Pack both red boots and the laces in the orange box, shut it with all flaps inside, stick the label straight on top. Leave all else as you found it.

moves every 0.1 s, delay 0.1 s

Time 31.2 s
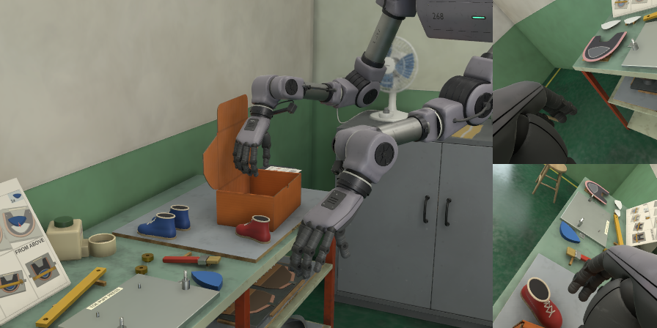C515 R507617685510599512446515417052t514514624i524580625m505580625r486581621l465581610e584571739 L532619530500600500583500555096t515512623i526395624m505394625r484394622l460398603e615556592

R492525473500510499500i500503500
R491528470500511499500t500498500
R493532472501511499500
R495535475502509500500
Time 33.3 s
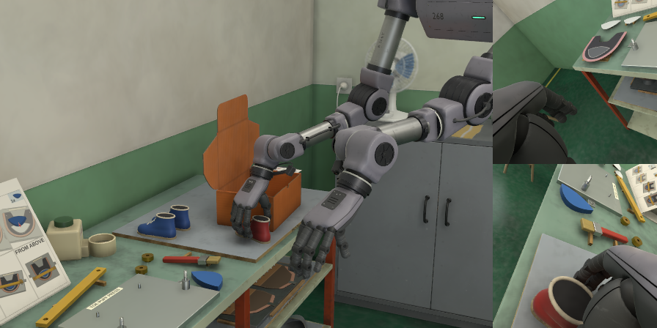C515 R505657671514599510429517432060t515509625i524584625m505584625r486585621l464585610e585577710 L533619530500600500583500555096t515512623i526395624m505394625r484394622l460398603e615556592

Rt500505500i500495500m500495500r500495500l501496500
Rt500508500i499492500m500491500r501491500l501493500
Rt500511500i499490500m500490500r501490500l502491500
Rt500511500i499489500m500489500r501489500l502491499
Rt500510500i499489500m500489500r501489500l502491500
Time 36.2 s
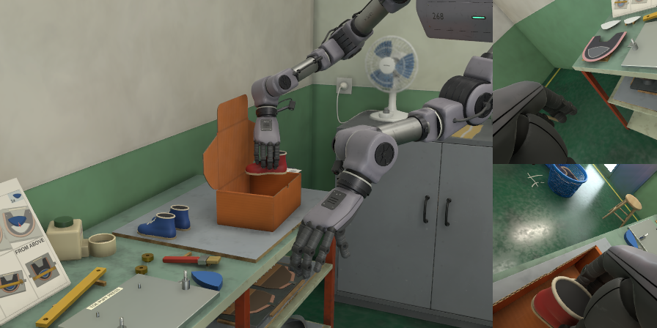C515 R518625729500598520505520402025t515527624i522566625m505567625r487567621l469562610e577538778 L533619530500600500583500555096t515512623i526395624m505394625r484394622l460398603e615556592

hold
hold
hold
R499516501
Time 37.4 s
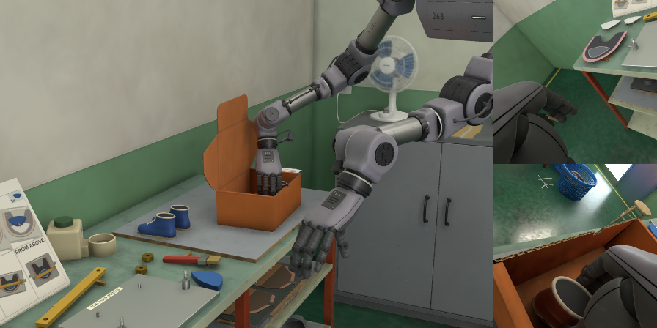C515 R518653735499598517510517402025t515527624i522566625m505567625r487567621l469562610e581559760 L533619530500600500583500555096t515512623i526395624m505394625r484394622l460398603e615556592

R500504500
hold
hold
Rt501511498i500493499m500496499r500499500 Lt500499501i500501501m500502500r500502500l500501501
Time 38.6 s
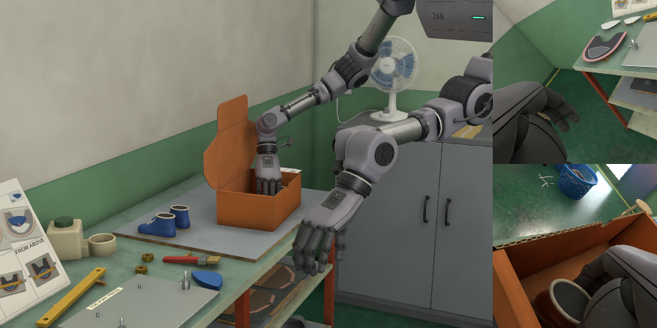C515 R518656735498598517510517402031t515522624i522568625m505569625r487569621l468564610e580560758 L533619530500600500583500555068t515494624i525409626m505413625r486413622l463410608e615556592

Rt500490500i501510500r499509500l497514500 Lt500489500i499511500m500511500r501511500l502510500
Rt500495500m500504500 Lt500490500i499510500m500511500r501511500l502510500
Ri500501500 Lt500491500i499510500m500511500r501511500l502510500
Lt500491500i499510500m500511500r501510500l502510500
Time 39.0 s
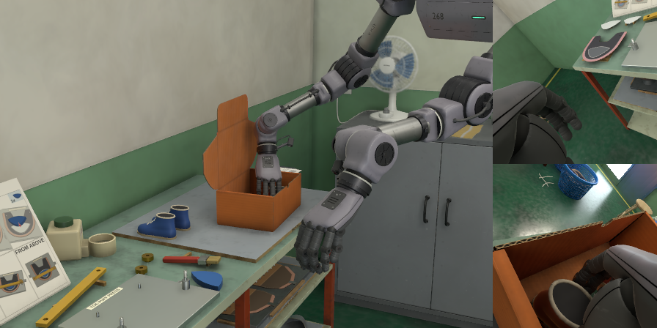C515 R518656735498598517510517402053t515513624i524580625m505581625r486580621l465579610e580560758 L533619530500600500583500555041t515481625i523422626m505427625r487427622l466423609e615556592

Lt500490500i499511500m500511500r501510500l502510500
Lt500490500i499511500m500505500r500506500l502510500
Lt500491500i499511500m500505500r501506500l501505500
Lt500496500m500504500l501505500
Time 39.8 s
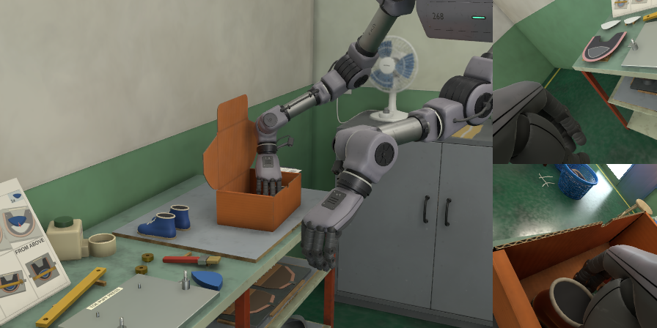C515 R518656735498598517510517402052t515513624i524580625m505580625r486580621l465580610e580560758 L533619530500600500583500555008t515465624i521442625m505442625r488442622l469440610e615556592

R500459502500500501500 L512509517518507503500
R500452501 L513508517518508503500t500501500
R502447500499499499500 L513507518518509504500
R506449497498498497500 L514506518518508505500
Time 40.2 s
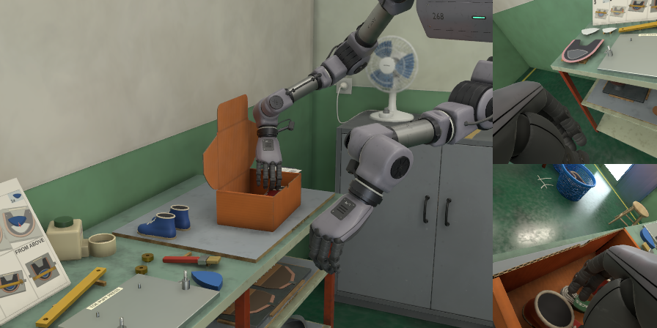C515 R518640735497598518510518402052t515513624i524580625m505580625r486580621l465580610e581548771 L537622537498597523588491546005t515463624i521443626m505443625r488442622l470442610e620558588

R515459493495496494500 L516506518519508505500
R523474491492494491500 L516506518518508505500
R528486492489493489500 L518506518518508506500
R529493494487494489500 L519505519518507506500
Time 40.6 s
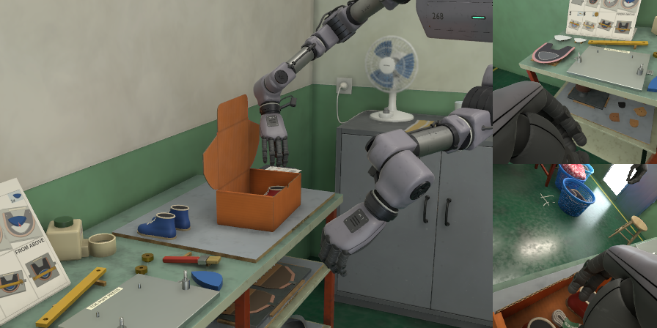C515 R523624733502599513515513402052t515513624i524580625m505580625r486580621l465580610e572525783 L542624545496589545593488534005t515463624i521443626m505443625r488442622l470442610e626560583

R530497496485494490500 L520505520518506506500
R530498497484495491500 L520505521518506507500
R529498498483496493500 L521504522518506508500
R529497499483496494500 L522504522518505508500
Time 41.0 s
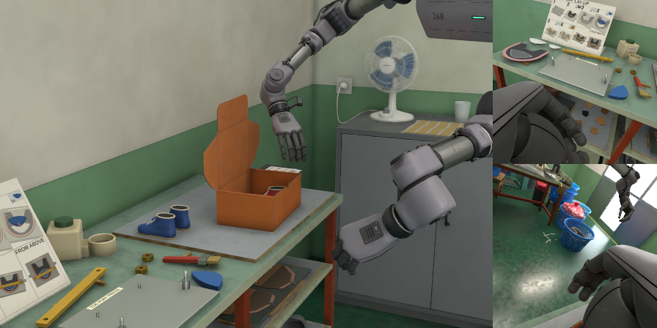C515 R538621729518598492525488404052t515513624i524580625m505580625r486580621l465580610e571522784 L551626555493572569598490520005t515463624i521443626m505443625r488442622l470442610e632561579

R530496499482497495500 L523504523518504508500
R529496499482498496500 L522504524517504508500
R530496500482499497500 L523503525517504508500
R531495500481500498500 L522501525516503507500
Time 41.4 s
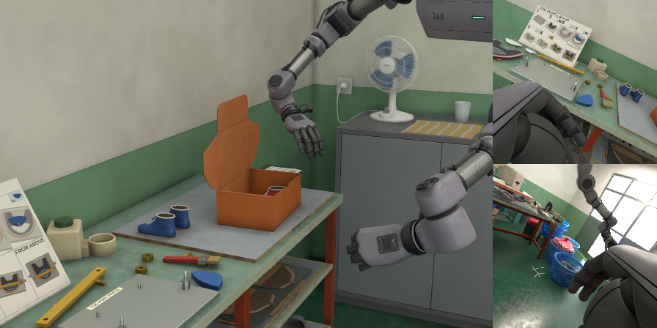C515 R550619728525591468528462412052t515513624i524580625m505580625r486580621l465580610e575523785 L560627566491552585599499511005t515463624i521443626m505443625r488442622l470442610e637562577

R531495501481502499500 L514501516510501505500
R528495502483503500500
R517496501489502500500 L500499499
R506499501
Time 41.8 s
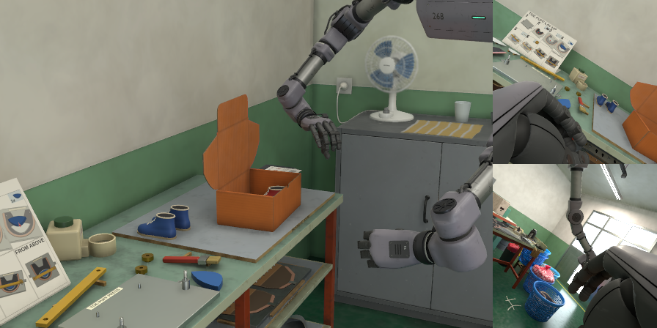C515 R563616727525579444525439425052t515513624i524580625m505580625r486580621l465580610e581526786 L566627573490537592599505509005t515463624i521443626m505443625r488442622l470442610e639563577

R500500500500500500500
hold
R500500500
R500500500
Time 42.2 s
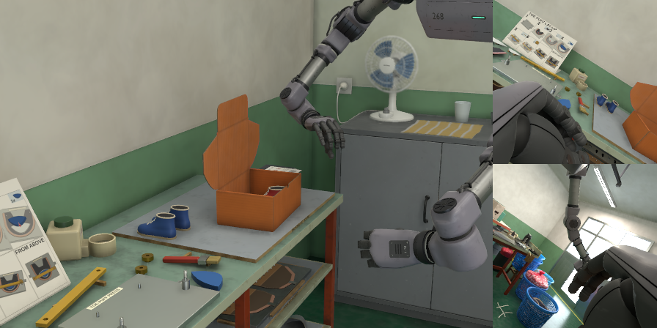C515 R565616727525577442525437427052t515513624i524580625m505580625r486580621l465580610e582526786 L566627573490538592599505509005t515463624i521443626m505443625r488442622l470442610e639563577

R500495500e500495500 L500495500e500495500
R500487500e500487500 L500487500e500487500
R500479500e499478501 L500479500e503482502
R500474500e497473501 L500474500e506483504
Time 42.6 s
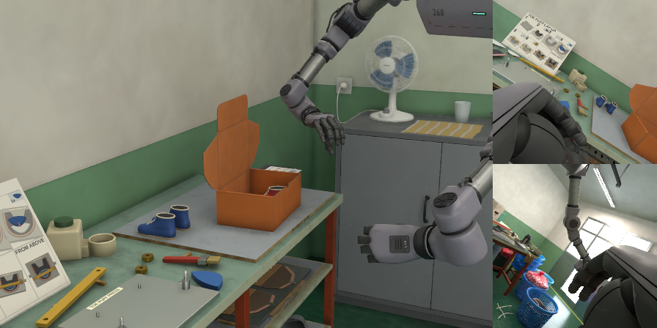C515 R565612727525578442525437426052t515513624i524580625m505580625r486580621l465580610e582524786 L566623573490538592599505509005t515463624i521443626m505443625r488442622l470442610e640561577

R500473500e496471501 L500473500e507483504
R500478500e499477500 L500478501e502481502
R500484500e505487498 L500484500e493475497
Re506496498 Le490479495
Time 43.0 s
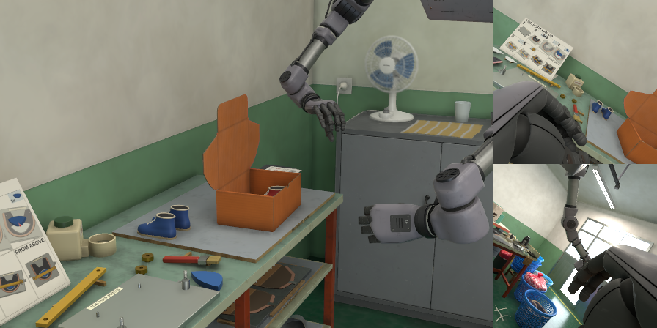C515 R565602727525578442525437426052t515513624i524580625m505580625r486580621l465580610e581512787 L566613573490538592599504509005t515463624i521443626m505443625r488442622l470442610e642554578

hold
hold
hold
hold
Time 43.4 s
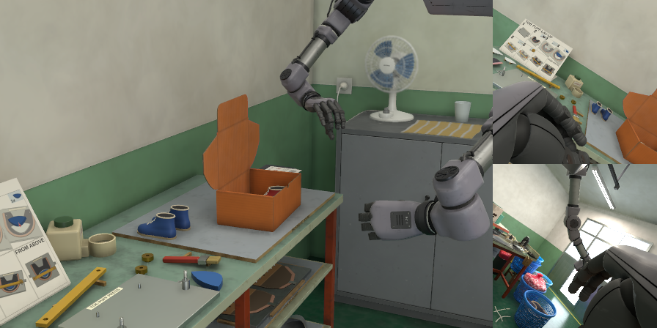C515 R565601727525578442525437426052t515513624i524580625m505580625r486580621l465580610e582511786 L566612573490538592599505509005t515463624i521443626m505443625r488442622l470442610e639548577

hold
B502495497
B506487493
B510478487
B514469482
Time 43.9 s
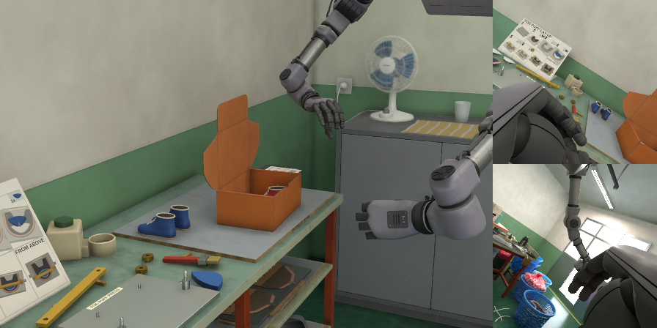C515 R564601729524578442524437426052t515513624i524580625m505580625r486580621l465580610e581511788 L564612575491538592600504508005t515463624i521443626m505443625r488442622l470442610e636548578

B518460477
B521452473
B523446469
B525442467
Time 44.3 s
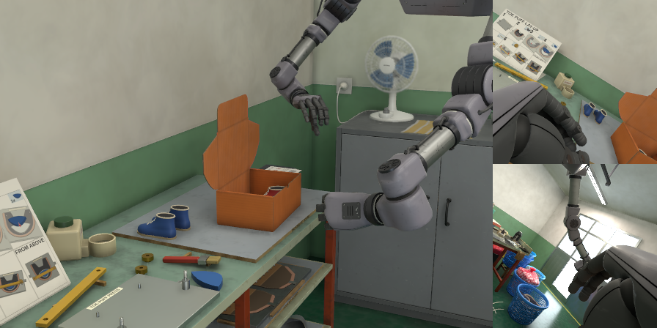C515 R555601741521577440520437425052t515513624i524580625m505580625r486580621l465580610e574511802 L546612587495538593600504503005t515463624i521443626m505443625r488442622l470442610e616548588

B526439465
B527437464
B527436463
B527436464
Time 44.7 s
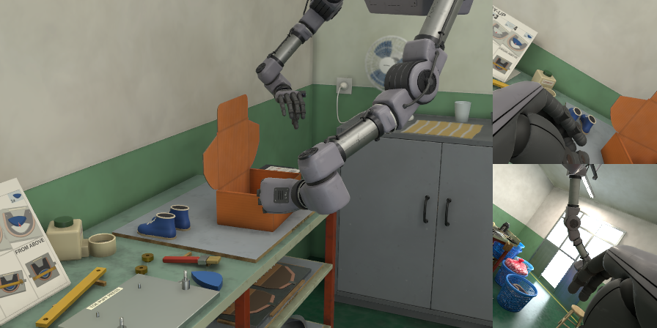C515 R538601769514578438512437423052t515513624i524580625m505580625r486580621l465580610e565511824 L512612617506538592600505492005t515463624i521443626m505443625r488442622l470442610e584548608

B526439465
B524443467
B522448470
B520454474
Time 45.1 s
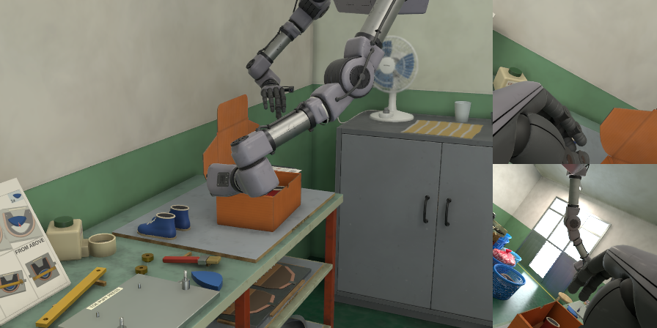C515 R525600796508578437504437422052t515513624i524580625m505580625r486580621l465580610e558511848 L483612648516538591598505481005t515463624i521443626m505443625r488442622l470442610e555548631

B517462478
B513471483
B509480488
B506488493
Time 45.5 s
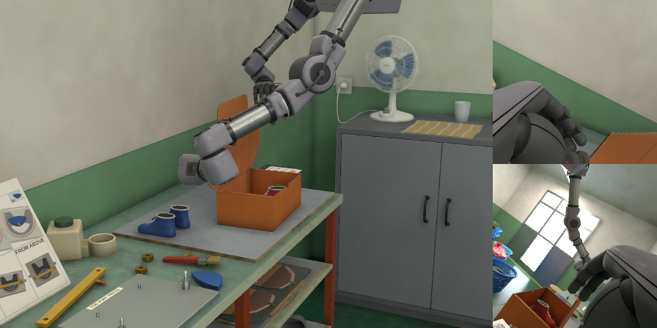C515 R518600814503578437498437422052t515513624i524580625m505580625r486580621l465580610e555511863 L467612669522538590597505475005t515463624i521443626m505443625r488442622l470442610e537548647

hold
hold
L501500499
hold
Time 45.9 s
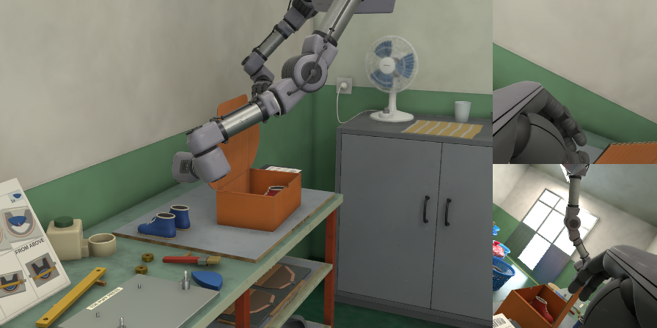C515 R517600818503578437497437422052t515513624i524580625m505580625r486580621l465580610e555511866 L464612673523538590596505473005t515463624i521443626m505443625r488442622l470442610e534548650

hold
hold
R498505490494504501500t500502500i500499500m500499500r500499501 L500500501
R496509480487508502500t500506500i500495500m500496500r500496501l501497500 L499500503500501500500
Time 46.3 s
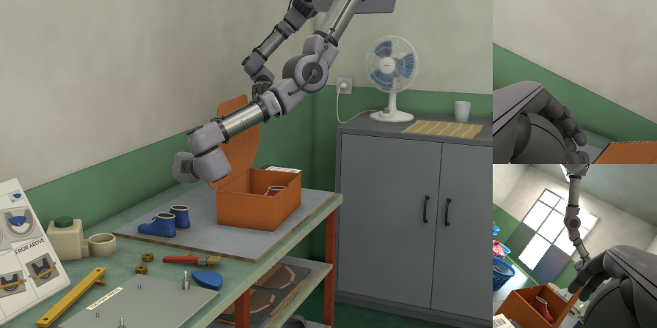C515 R518601817503578437497437422052t515513624i524580625m505580625r486580621l465580610e555511866 L464612672523538590596505474005t515463624i521443626m505443625r488442622l470442610e534548650

R496512473484510503500t500509500i499492500m500492500r501492500l501493500
R495512473484510502500t500511500i499490500m500490500r501490500l502490500
R495512473485509501500t500510500i499489500m500489500r501489500l502490500
R495513471484509501500t500509500i499489500m500489500r501489500l502490500
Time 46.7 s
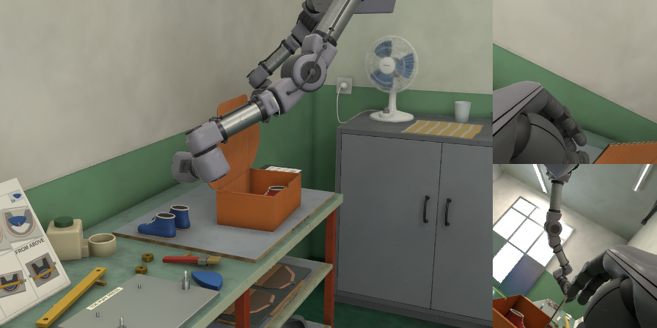C515 R515604807491563423490422438036t515521624i523572625m505573625r487573622l466574610e562527857 L464612673524538590596505473005t515463624i521443626m505443625r488442622l470442610e533548650

R494513471484509501500t500509500i499489500m500489500r501489500l502490500
R494513470484509500500t500509500i500495500m500494500r501494500l501494500
R495512468484508499500t500505500i500495500m500496500r500495500l501494500
R495511468486507499500m500497500
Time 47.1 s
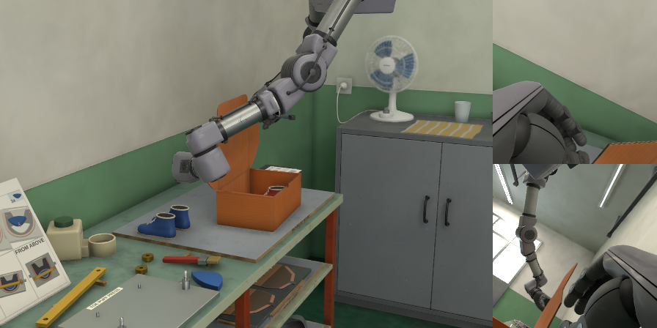C515 R512609795480543412484410460013t515532624i522560625m505560625r488560622l469562610e563543842 L464612673524538590596505473005t515463624i521443626m505443625r488442622l470442610e533548650

R497507479491505499500t500499500i500499500m500500501
R499502494t501505499i500497499m500499500
Rt500500501i500499500m500499500
Rt501500500
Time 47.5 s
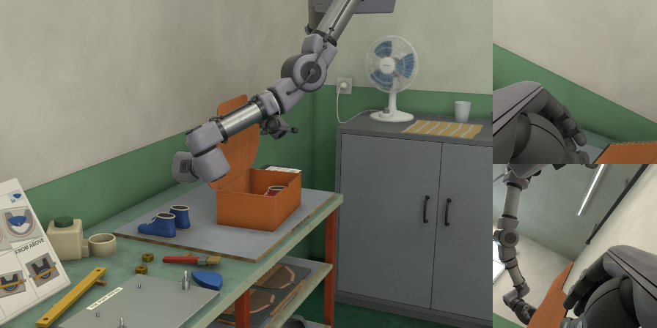C515 R511611786474530408481405474008t515535624i521558625m505559626r488557622l470558610e561551832 L464612673524538590596505473005t515463624i521443626m505443625r488442622l470442610e533548650

Rt500505498i500497499m500497499
R500500500t500501500i500501500m500499500
R499500497t499502501i500497500m500497500r500496500l501495500 L502500502499500499500t500497500i500504500m500503500r500504500l501504500
R497500492t500501501i500497500m500496500r501494500l501494500 L505500506t500496500i499506500m500505500r501506500l501506500
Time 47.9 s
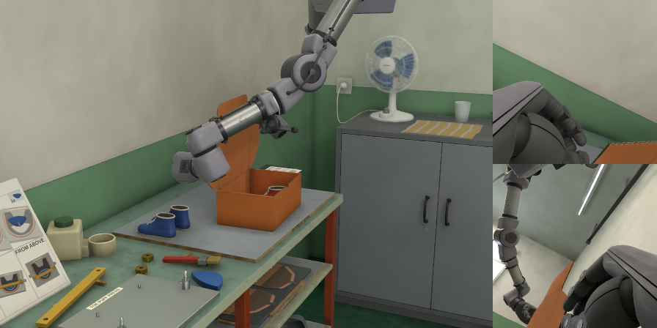C515 R511611786474531409481405474002t515539623i521555625m505556625r488557622l470558610e561551832 L464612673524538590596505473005t515463624i521443626m505443625r488442622l470442610e533548650

R497500490500499500500t500504500i500495500m500495500 L507501510t500496500i499506499m500505500
R496500489t500505500i500496500m500496500 L506500510500499500500t500496500m500504500r500504500
R502500489500501500500t500504499i500499500m500500499 L510500506501501501500t500499499i500503499m500501499
R515500487500502500500t501511496i500494498m500498499r500499500 L519500499501504503500t501493498i500505499m500502499
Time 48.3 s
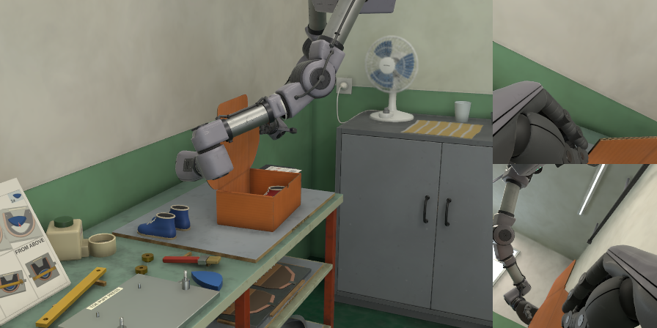C515 R509611782475531408481405474000t515540624i521552626m505551625r489552622l471553610e562552831 L466612676524538589596503473000t515460624i521448625m505448625r489448622l471447610e540553653

R524501485500503500500t501511496m500497499 L526501496502506505500
R524500481500503500500t502515495i499492497m500496499 L529501498502507506500t500496499i500503499m500501500
R520500477500503500500t502517493i499491496m500496498 L529501503502508506500
R517500475500502500500 L528501507502508506500
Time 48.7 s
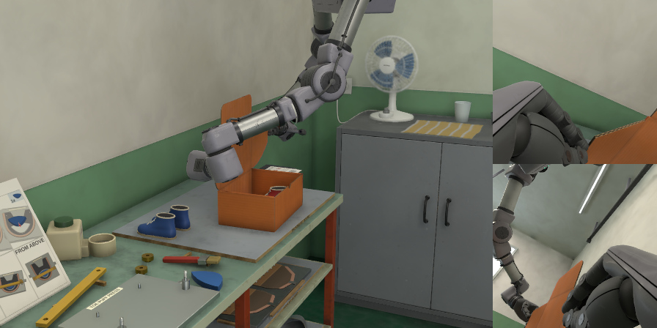C515 R516612777472531409480406474000t515542624i521551625m505551625r489551622l471552610e570551829 L474612675527538588594509467000t515459624i521450625m505450625r489449622l471447610e547555651

R515501473500502500500 L528502510502507506500
R511501474500502500500 L525502512501507506500
R507501474500503499500t502513495i499491497m500497499 L518501518501507506500r500504500l501503500
R504500473t502508497i500494498m500498500 L510500526501507506500t501494498i500505499l501504500
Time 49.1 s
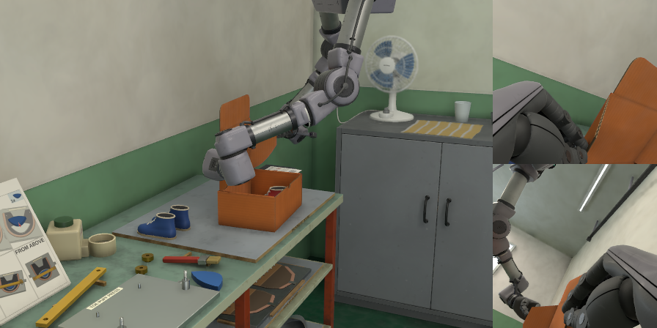C515 R523612767469532410478406474000t514544623i521552625m505550624r489551622l471552610e578551824 L486612678533539586589518458000t514459624i521449625m505449625r489449622l471447609e555558653

R502500479500502500500t501506498i500495498m500499500 L503500524501505505500t501492497m500501499r500499499l500500499
R500500490 L500500514t501493498r500501499l500502500
Rt502508497i500495498m500499499 Lt501493498r500497500l499497500
Rt502510497i499494498m500498499 L500500500t502492498i500505498m500502500l500498500
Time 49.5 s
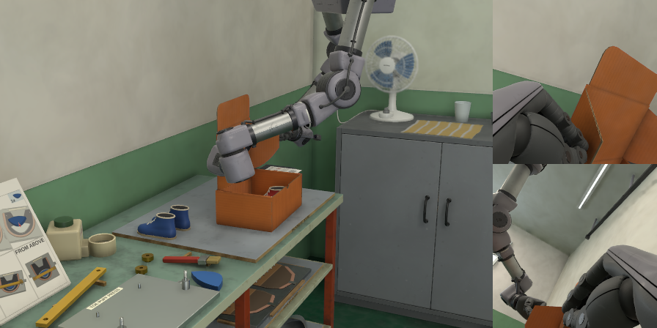C515 R525612758465532412477406475000t514543624i521552625m505550625r489551622l471552610e582552819 L490612687536541584584525451000t514459624i521450626m505449625r489451621l471450609e556560658

Rt502512496i499493497 Lt502491497
R501500499500501500500t502511496 L494497504500502501500t501495498i500501499m500498500r500495501l499495501
R503500498500503499500t501506498i500495498m500499500 L483492511500506503500t500515502i502482503m500481503r498479503l497483503
R504500498500504499500 L475488515500508504500t500532502i503465502m500462502r496461501l493467501
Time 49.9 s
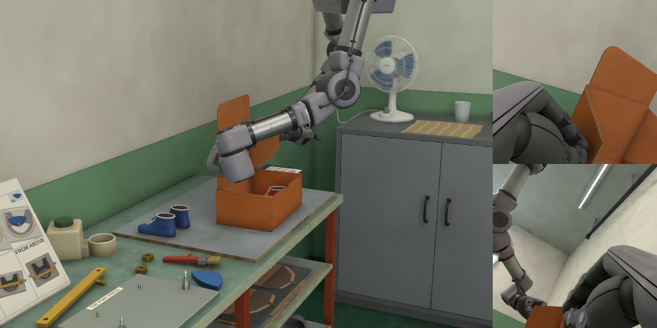C515 R525612758466532412477406475000t515543624i521552625m505550624r489551622l471552610e582552819 L490612687537541583584525451000t514458624i521450626m505450625r489449622l471448609e555560658

R502499498500503500500 L476487515500506504500t501542501i504458500m500462500r496460499l493465497
R501500499500502500500t501508497i500494498 L482489511500504503500t501536498i503470497l495476495
R501500499t501507498i500495499 L487491509500503503500t502526496m500487498r499489498l497488496
R500500496501501500500 L491494509500503503500t502516496l499495498
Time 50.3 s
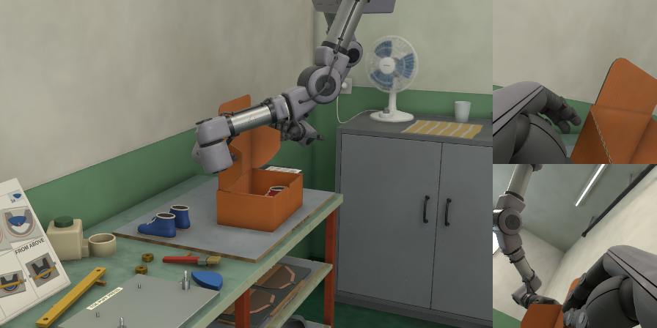C515 R526612757461532414475406476000t514543624i521552625m505550625r489551622l471552610e584551818 L480607693542543580577530443073t514497626i525408627m505409626r485406623l463410609e543556661

R498500489 L498497511500502502500t502509497
R495500484500501500500t501506498 L505499512500502502500t502503499
R492500480500501499500 L509499515500503503500t502498500
R489500479500501499500t501507498 L511500519501503504500t501495501
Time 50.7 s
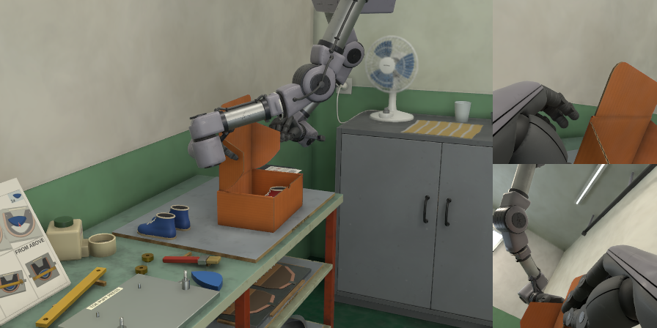C515 R525612753460533414475406476000t514543624i521552626m505550625r489551622l471552610e585552816 L479606697544545578573533440095t515514621i525403625m505403626r485403622l462405607e542556664

R488500479500501500500t502509497i500494497m500498499 L513500521501503504500t501493502
R492501483501501500500t502510496i499493497 L516501517500504504500t500492502
R499503491501501499500t502512496i499493497m500497499 L517504507500504504500t500493502
R505505496t502516494i499490496m500496498 L519508499500503504500t500494501
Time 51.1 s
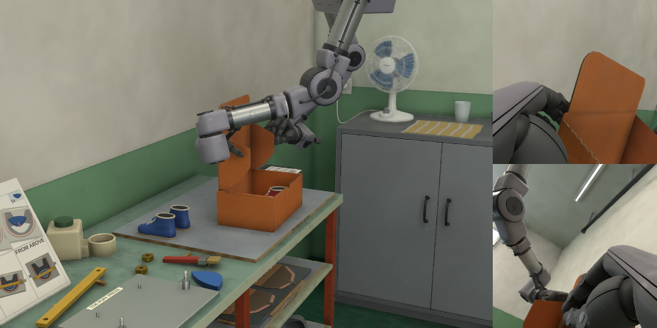C515 R521612745459533415474406476000t514543624i521552626m505550625r489551622l471552610e585554810 L483605704545547576569537437091t516509622i525403625m505403626r485403622l462405607e547559670

R508506498500501500500t502517493 L519510496500503504500t500495501
R508507498500501500500t501507497i500494498m500498499 L518511496500504504500
R508508498501501499500t501501499i500497499m500500501 L516512497500504504500
R509509497501501499500m500500501 L514513497500504505500t500498501
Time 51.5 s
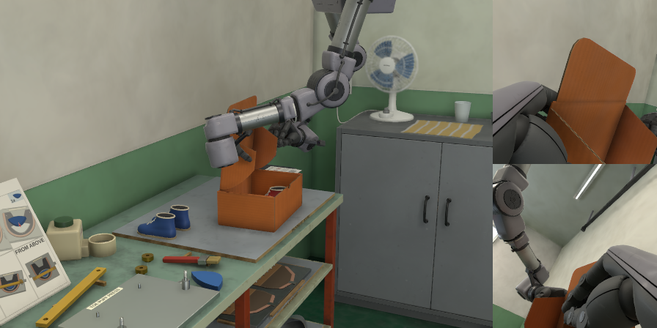C515 R524615744458534416472407476000t514544624i521552626m505550625r489550622l471552610e586554808 L492609704546550573562541433085t515503624i525402625m505403626r485403622l462405607e551561670

R510512497t501503499i500498499m500500499 L513512497500504505500t500499501i500503501
R510513497500501500500m500500499 L513512497500504505500i500504502
R510514497501501500500 L513513497499504505500i499505502
R510515497501501499500 L512514497499504506500i499506501
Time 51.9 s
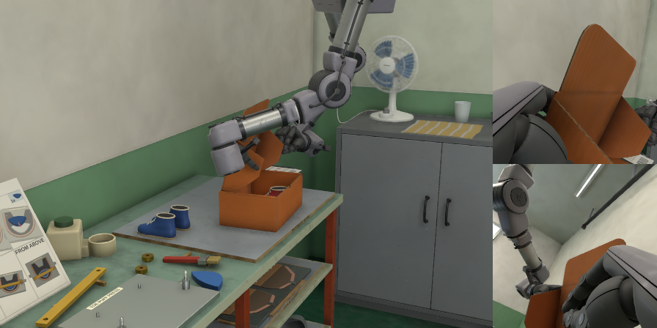C515 R527619743457535417471407476000t514542624i521552625m505550625r489551622l471552610e585555806 L497614702546553571556545430085t515502625i525400625m505403626r485403622l462405607e552561669

R510517498501501499500m500499500 L512515498499505506500i500503501
R509518499 L510516498499505506500t500495501i500504501m500501500r500504500l501503501
R508518500501501499500 L509516499499505506500t500493501i500505501m500502500
R506514500 L507512499499504505500t500494501
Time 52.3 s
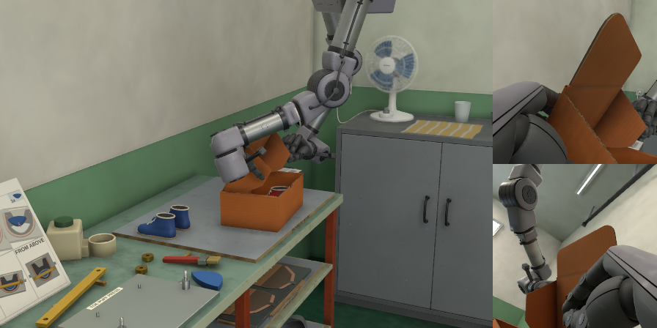C515 R531626742456536418470408475000t514542624i521552625m505550625r489551622l471552610e580558802 L501620701546558567547548426086t515503625i525399625m505403626r485403622l462405607e551560669

L504506500t500496500
R501502500500500500500 Li500506501m500503500
R500500500t500503499
L501501500i500504501m500501500
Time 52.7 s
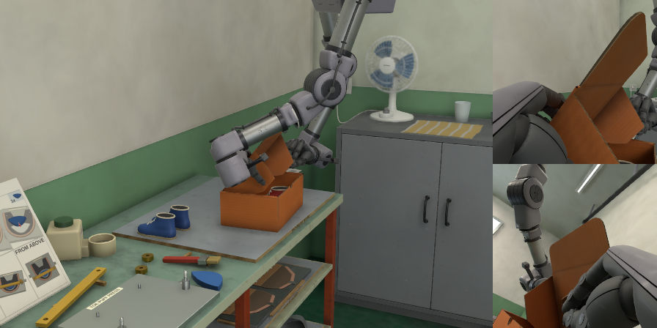C515 R533630742455537418469408475000t514542624i521552625m505550625r489551622l471552610e577559801 L503624700546561565541550424082t515499625i525400625m505404625r485407622l462408608e549560669

Lt501500500i500503501
Ri500499500 Lt501501500i500502501
R503498506 Lt501502500m500500501
R507494518 Lt501502500i500502501
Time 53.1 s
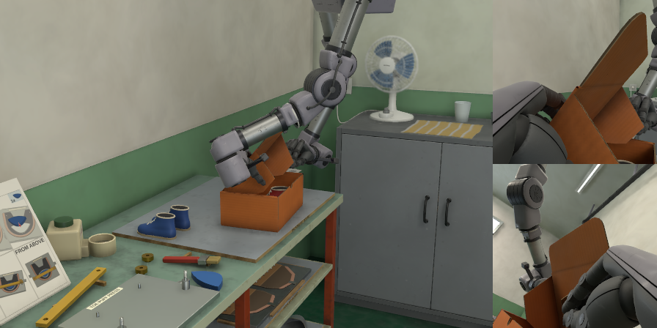C515 R533630742455537418470408475000t514542624i521552625m505550625r489551622l471552610e577559801 L504624700546561565541550424083t515500625i525400625m505404625r485407622l462408608e549560669

R503489528500498500500 Li500503501m500501500
R490483533500492500500 Lt501496501i499505501m500503500
R474478530501487500500 Lt500494501
R462476525502484499500i500498499
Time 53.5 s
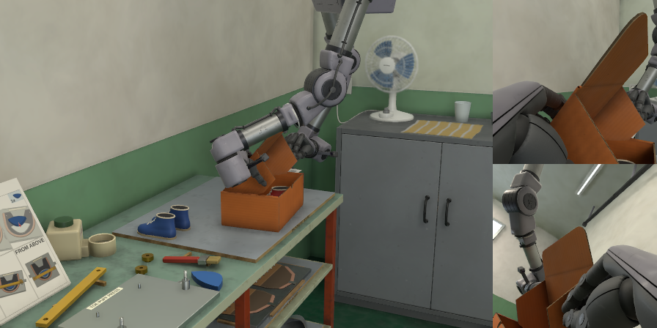C515 R533626752459537416471408474000t514542624i521552626m505550625r489551622l471552610e580556809 L504624700546561565541550424086t515502625i525400626m505403626r485407622l462408608e549560669

R456476514503483498500
R452476504505483498500 Lt500497500i500505501
R455479489507485498500
R462485473509489497500 Lm500502500r500501500
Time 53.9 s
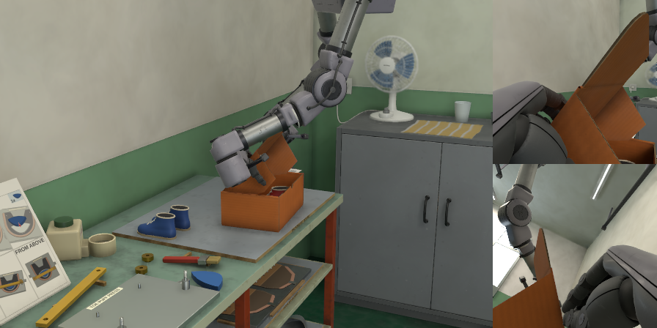C515 R519617758479541411476410464000t514542624i521552626m505550625r489551622l471552610e573554821 L504624700546561565541550424082t515499625i525400626m505404626r485407622l462408608e549560669

R470491461509492496500 Lm500502500l500501501
R475494457509495496500 Lt500497500
R480497457509497496500 Lt500499500i500503500m500501499r500501500
R484499458509499496500 Lt500501500
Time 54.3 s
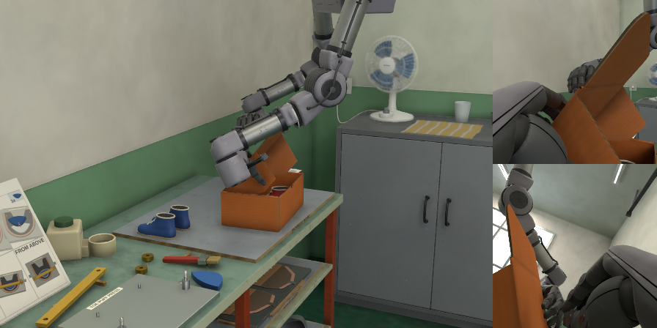C515 R504612746496553415479416449000t514542624i521552625m505550625r489551622l471552610e568558814 L504624700546561565541550424081t515499625i525401626m505405626r485407622l462408608e549560669

R491504462508500497500 Li500502500
R503512470506500498500 Lt501502500m500500501
R513518479503500499500
R517519485 Li500501501
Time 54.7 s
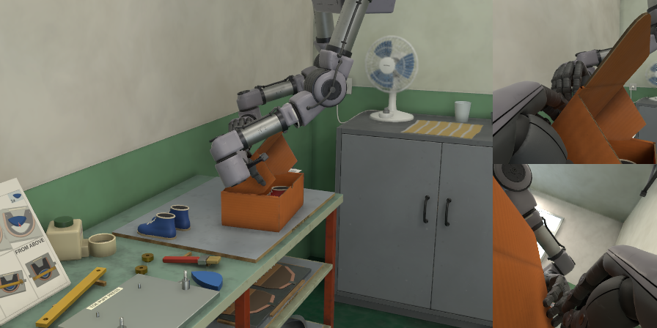C515 R499614729500563422475425439000t514542624i521552625m505550625r489551622l471552610e569562799 L504624700546561565541550424083t515501625i525401625m505405625r485408622l463409608e549560669

R514514491
R508507497 Lt499499500
Rt501507497i499494498m500497499 L500500501t499500500i500502500m500498500r500495500l499496498
Rt502513494i499491496m500495497 Lm500498499
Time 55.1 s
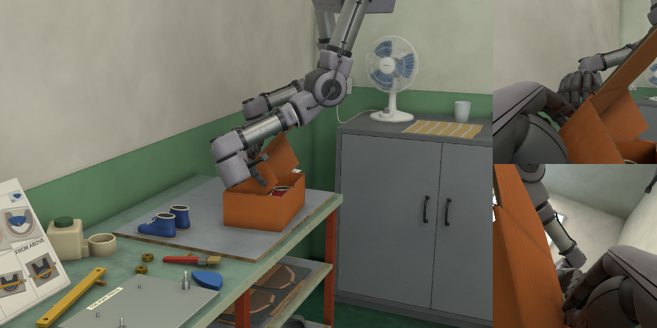C515 R504619724500563423475425438000t514544623i521553626m505551625r489551622l471552610e571562794 L504624700546561565541550424085t516503625i525402626m505405626r485408622l463409608e549560669

Rt503514493i499490496
R501501500t502506498i500495499m500497499 L495496497t500500499m500503500r500505500l502510502
Rt501503499i500497499m500498499 L485489489t500499500i500503499m500507500r501509500l503514503
Rt502507498i499493498m500497499 L478480483500497503500t500499500i499507499m500510500r501511500l503515502
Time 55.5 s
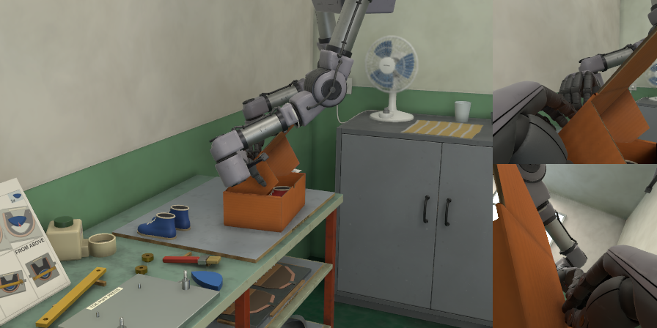C515 R505620724500564423475425438000t514545622i521552626m505551625r489551622l471552610e571562794 L503624700546561565542550424086t515505624i525404626m505403625r485405622l462408607e549560669

Rt502511496i499491496m500495498 L480473483501493507500i499509500m500511500r501510500l502511501
Rt503514495i499490496m500495498 L487471486501490509500i499510500m500511500r501510500l502510500
Rt503514495i499490496 L491470489500488511500i499510500m500511500r501511500l502510500
Rt503515495i499489496 L496470493500487512500i499511500m500511500r501511500l502511500
